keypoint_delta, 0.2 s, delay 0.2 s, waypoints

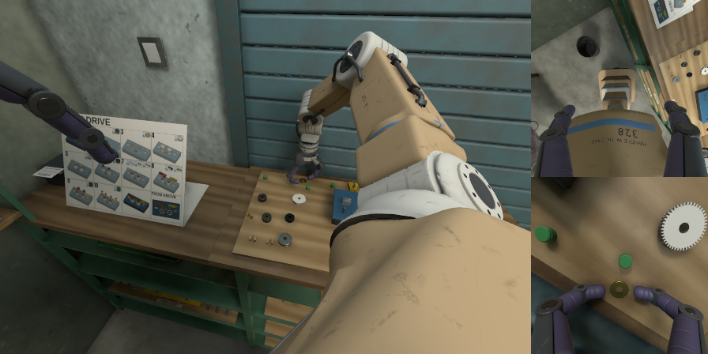R 140 534 602, 0 100 0, -92 0 -39, 35, tips 0 -26 130, 0 26 130. L -188 105 101, 0 100 0, 58 0 81, 126, tips 0 75 146, 0 -74 147. Base. Head -54 40. Camera 543, 0 65 76, 100 0 0

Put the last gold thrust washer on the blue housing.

R500501499495500501503500504t500503501i500498501 L500500500 B500500501 E500500
